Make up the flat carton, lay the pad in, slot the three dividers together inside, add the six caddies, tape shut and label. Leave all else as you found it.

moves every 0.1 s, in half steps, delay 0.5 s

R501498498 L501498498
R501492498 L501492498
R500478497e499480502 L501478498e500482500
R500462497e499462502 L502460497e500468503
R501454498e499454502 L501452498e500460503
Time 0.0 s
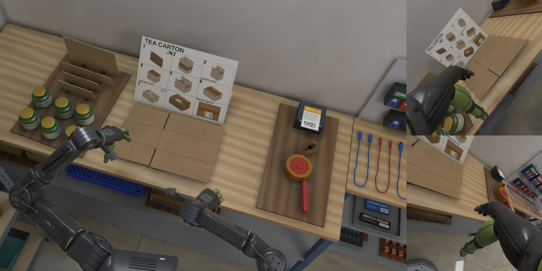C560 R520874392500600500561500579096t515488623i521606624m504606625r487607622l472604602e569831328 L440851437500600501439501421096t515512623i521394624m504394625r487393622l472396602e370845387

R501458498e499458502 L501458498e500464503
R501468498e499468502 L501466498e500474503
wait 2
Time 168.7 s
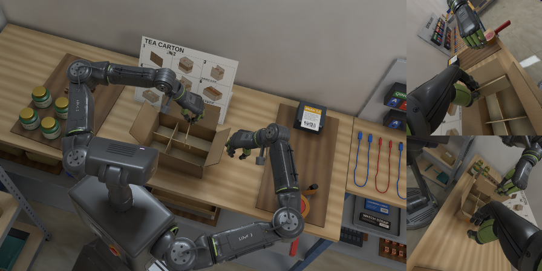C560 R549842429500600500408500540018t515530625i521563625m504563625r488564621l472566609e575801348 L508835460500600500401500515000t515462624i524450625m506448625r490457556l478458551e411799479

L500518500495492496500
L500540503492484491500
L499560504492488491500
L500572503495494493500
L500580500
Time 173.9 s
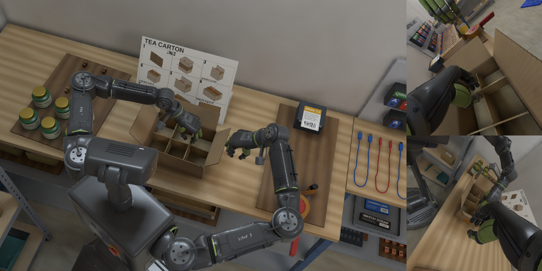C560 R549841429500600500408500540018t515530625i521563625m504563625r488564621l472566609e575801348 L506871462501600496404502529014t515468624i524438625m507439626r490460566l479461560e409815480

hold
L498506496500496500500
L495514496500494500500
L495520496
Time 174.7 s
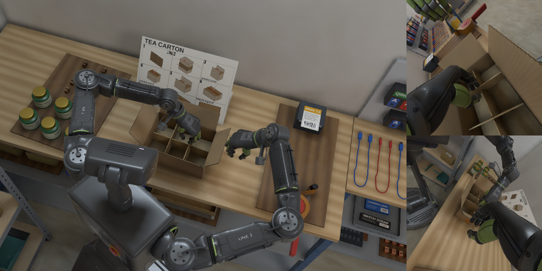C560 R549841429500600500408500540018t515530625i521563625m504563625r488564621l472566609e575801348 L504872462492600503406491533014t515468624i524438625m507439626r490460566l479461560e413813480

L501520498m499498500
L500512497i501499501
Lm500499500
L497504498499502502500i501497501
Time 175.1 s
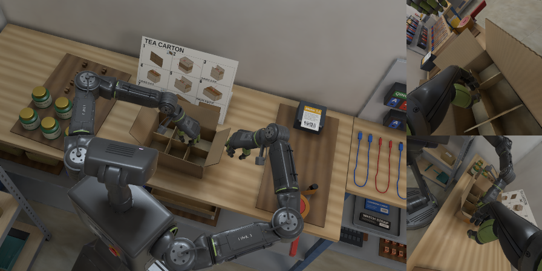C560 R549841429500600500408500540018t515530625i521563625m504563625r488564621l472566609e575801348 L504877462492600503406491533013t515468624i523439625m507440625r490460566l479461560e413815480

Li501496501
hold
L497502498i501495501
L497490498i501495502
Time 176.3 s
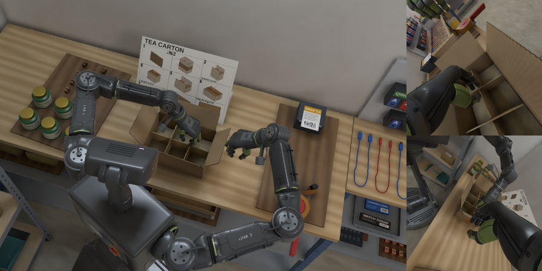C560 R549841429500600500408500540018t515530625i521563625m504563625r488564621l472566609e575801348 L505874462492600503407491534016t515468624i524436626m506438625r490460566l479461560e413815480

L498486499
hold
hold
hold
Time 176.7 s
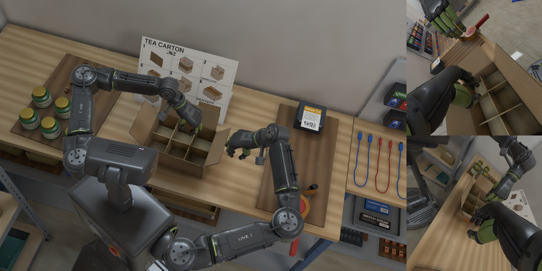C560 R549841429500600500408500540018t515530625i521563625m504563625r488564621l472566609e575801348 L505853462492600503407491535014t515468624i524438626m506438625r490460566l479461560e413807480

L467496510t500506500i500494500m500494500
L430492524t500518500i500483500m500482500
L399490538t500523500i500478500m500481500
L381490544i500482500m500483500e387506472
L372488547m500491500
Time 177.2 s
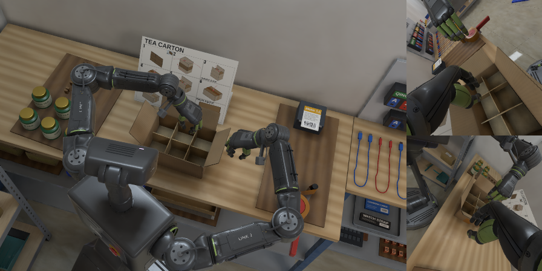C560 R549841429500600500408500540018t515530625i521563625m504563625r488564621l472566609e575801348 L504851462492600503407491534014t515468624i524439626m506438625r490460566l479461560e413805480

L375488546
L375490546
L376490545
L374492541500504500500
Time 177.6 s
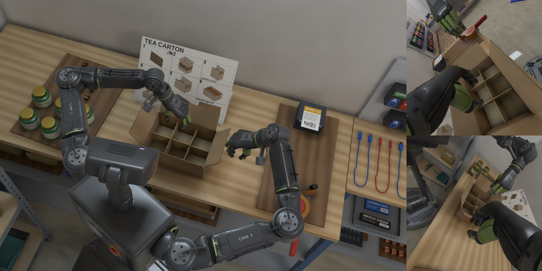C560 R549841429500600500408500540018t515530625i521563625m504563625r488564621l472566609e575801348 L489849468492600503406491534049t515485624i524421626m506421625r490460566l479461560e400807478

L370498533502508497500
L368512513506518492500
Re500500500 L368524493511528489500e425518411
L370536477515536484500e431524400
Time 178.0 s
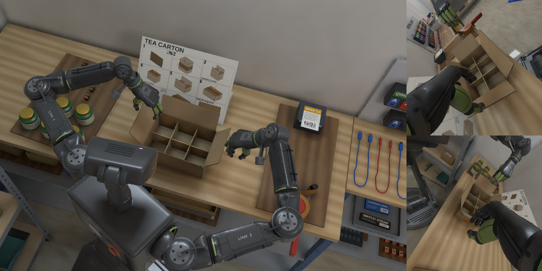C560 R549841429500600500408500540018t515530625i521563625m504563625r488564621l472566609e575801348 L461847478492600503406492534061t515491624i524415626m507415625r490460566l479461560e376809468

L374542470515542481500e439522396
L376546467515544481500e454522403
L379548466516540482500e466524410
L397554470513530487500e476520423
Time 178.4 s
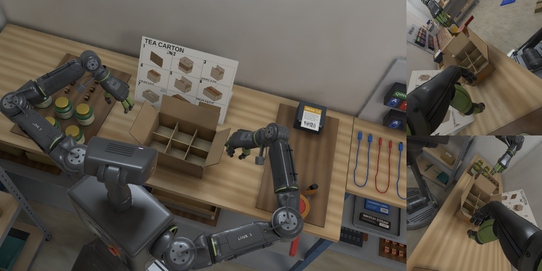C560 R549841429500600500408500540018t515530625i521563625m504563625r488564621l472566609e575801348 L433849484497600507410494543062t515492624i524415626m506415625r490460566l479461560e358812452

L416560475506520492500e486514446
L440554483e493510467
L459542488
L481522492
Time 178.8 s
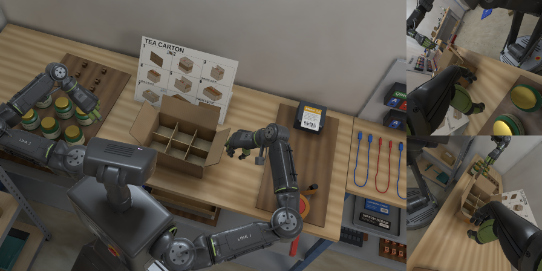C560 R549841429500600500408500540018t515530625i521563625m504563625r488564621l472566609e575801348 L409857479513598516423499564062t515492624i524415626m506415625r490460566l479461560e344817430

hold
hold
L501496498502500501500
hold
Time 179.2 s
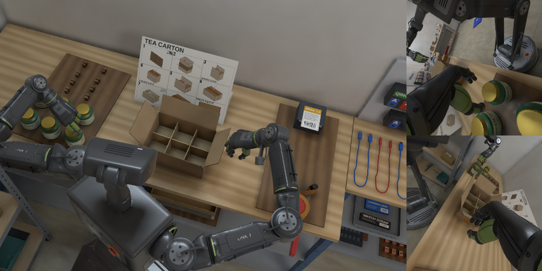C560 R549841429500600500408500540018t515530625i521563625m504563625r488564621l472566609e575801348 L389870473523595520434500575062t515492624i524415626m506415625r490460566l479461560e341820417

L498500499
L495510496
L494520495
L495526496
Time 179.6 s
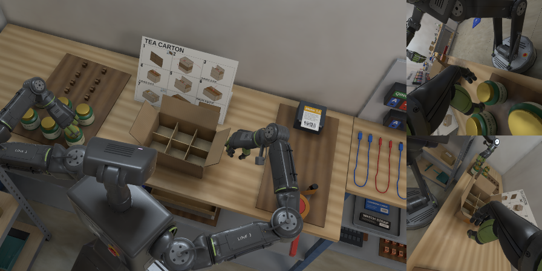C560 R549841429500600500408500540018t515530625i521563625m504563625r488564621l472566609e575801348 L388873473522596520434500575062t515492624i524415626m506415625r490460566l479461560e341821415

L498528499
L500518500
hold
L501498496
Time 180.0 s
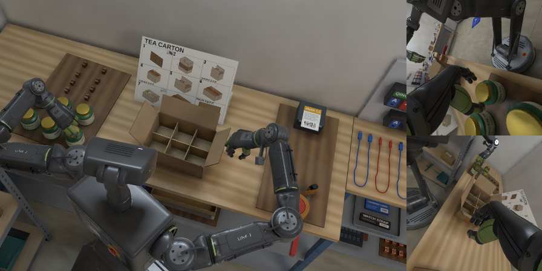C560 R549841429500600500408500540018t515530625i521563625m504563625r488564621l472566609e575801348 L387874472522596520434499575062t515492624i524415626m506415625r490460566l479461560e341821415

hold
Lt500493500i500505500m500506500
Lt500486500i500511500m500512500
Li500511500m500512500
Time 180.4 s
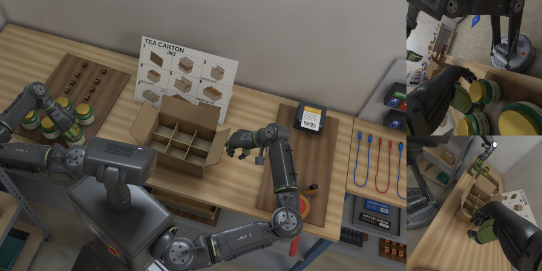C560 R549841429500600500408500540018t515530625i521563625m504563625r488564621l472566609e575801348 L387879473522596520434499575062t515492624i524415626m506415625r490460566l479461560e341821415

Lt500494500i500511500m500499500
Li500500499m500503498r500500499l500500499
Lt500487498i499502499m500506498r500500497l501500497
Lt501481497i499504499m500509498
